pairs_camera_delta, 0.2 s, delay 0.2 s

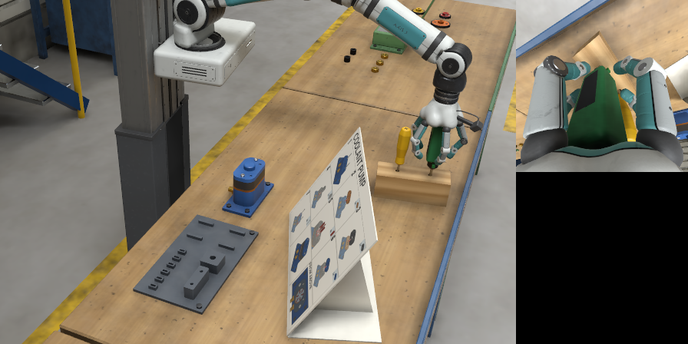R 451 -54 1710, -5 83 55, -98 -16 15, 66, tips 0 -41 146, 39 -13 147, 24 33 146, -24 33 147, -39 -12 147. Base. Camera 1020, 3 -84 -55

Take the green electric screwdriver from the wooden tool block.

position x=+0 y=+0 z=+1 grip=-10 thumb thumb_x=+0 thumb_y=+5 thumb_z=+0 index index_x=-5 index_y=+2 index_z=+0 middle middle_x=-3 middle_y=-4 middle_z=+0 ring ring_x=+3 ring_y=-4 ring_z=+0 little little_x=+5 little_y=+1 little_z=+0 | base forward=+0 left=+0 turn_left=+0.0
